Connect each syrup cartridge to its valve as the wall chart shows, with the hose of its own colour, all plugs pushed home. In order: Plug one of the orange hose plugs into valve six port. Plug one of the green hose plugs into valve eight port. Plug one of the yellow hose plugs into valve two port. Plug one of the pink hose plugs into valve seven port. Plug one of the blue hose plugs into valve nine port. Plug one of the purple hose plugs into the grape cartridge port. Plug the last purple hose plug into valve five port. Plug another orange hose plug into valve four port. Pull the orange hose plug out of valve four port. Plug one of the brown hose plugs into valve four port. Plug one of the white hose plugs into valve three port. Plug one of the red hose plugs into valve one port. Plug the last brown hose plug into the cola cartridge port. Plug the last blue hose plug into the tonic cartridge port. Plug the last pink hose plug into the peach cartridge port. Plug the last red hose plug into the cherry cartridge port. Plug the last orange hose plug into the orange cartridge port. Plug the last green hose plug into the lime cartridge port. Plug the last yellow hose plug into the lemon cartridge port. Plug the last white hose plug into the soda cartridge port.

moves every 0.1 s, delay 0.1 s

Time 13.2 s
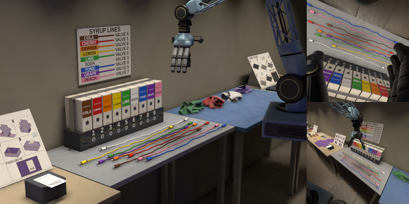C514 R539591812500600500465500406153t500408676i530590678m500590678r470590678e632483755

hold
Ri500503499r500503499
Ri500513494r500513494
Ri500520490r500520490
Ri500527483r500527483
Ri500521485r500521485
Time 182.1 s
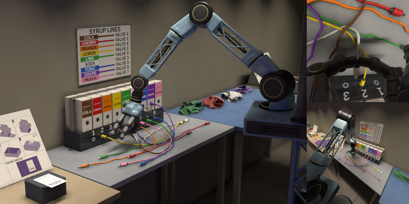C514 R466679789479597490445480419000t500487658i530606670m500509660r470606670e559525792

R484517520500506500500i500496502m500485491r500496502
R491509510t500510494i500496502r500495503
R497503503i500497502m500484490r500495502
R500499500500500501500i500496502r500496502
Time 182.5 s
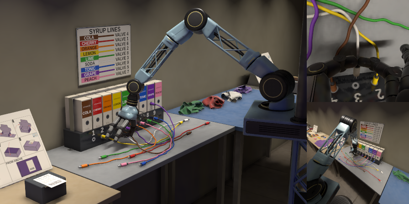C514 R460684797479597492438480424000t500487658i530601673m500509660r470601673e554533794

Rt500506496i500495503m500489494r500495502
Rt500505497i500495502m500491495r500496502
R498500501
R492499506498499497500r500498501
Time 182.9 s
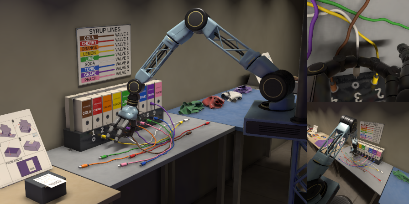C514 R460684797478597491438479424000t500487658i530596676m500509661r470596675e554533794

R485499513496498495500
R481499517495498494500
R483498516495498494500
R489498509
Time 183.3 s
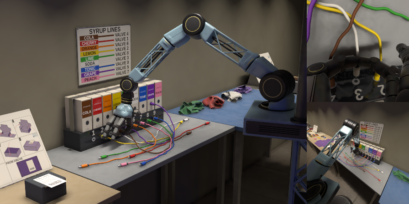C514 R454684802485598486439480424000t500487658i530595676m500509661r470595676e552539799

hold
Ri500499500
hold
R500500501
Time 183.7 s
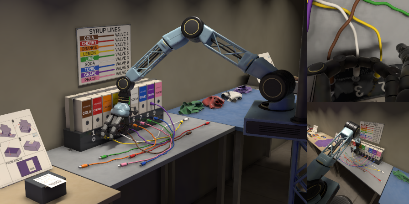C514 R453683803487598484439480423000t500487658i530594676m500509661r470595676e551543801

R498502502
R496504502i500501500
R495506502
R495504503
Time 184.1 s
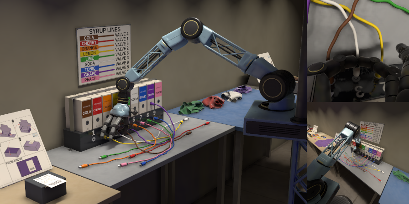C514 R451685804487598484439480423000t500487658i530595676m500509661r470595676e550545801

R497501502502500504500
R499500501505500507500t500506496
R500499502507499508500t500507496m500489494
R499499502506499508500t500505497i500502499m500492495r500502499
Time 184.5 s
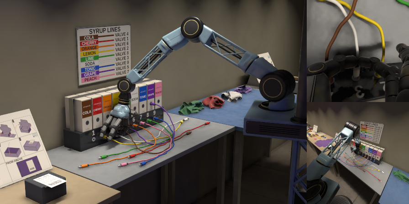C514 R450685805481598488441479422000t500487658i530595676m500509661r470595676e550544801

R499500501504500506500t500504498i500508496m500494497r500508496
Ri500512494r500512494
Ri500513493r500513493
Ri500510494r500510494
